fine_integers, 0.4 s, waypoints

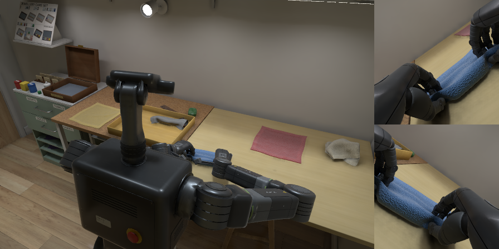R 540 -81 774, 39 19 -90, 89 16 42, 9, tips 17 37 123, 21 61 125, 4 61 125, -13 58 121, -28 58 109. L 529 58 773, 39 -19 -90, -89 15 -42, 8, tips 17 -37 123, 21 -60 125, 4 -60 124, -12 -57 122, -28 -58 109. Base. Camera -379 -359 1602, 76 36 -54, 43 -90 -1
54032,-8079,77359,18230,22456,6012,914,1715,3673,12286,2101,6084,12475,365,6089,12458,-1293,5776,12145,-2771,5773,10931,52898,5830,77298,-18361,22374,-6030,774,1676,-3689,12275,2147,-5971,12476,412,-5955,12431,-1240,-5734,12171,-2768,-5792,10906,0,0,0

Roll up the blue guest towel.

54706,-8371,78030,18710,22761,5519,35,1601,4538,11998,2051,5455,12275,376,5839,12387,-1295,5661,12117,-2763,5767,10932,53486,5896,78010,-18709,22747,-5550,0,1649,-4576,11978,2100,-5317,12271,416,-5786,12379,-1238,-5584,12133,-2759,-5788,10908,4,4,-1
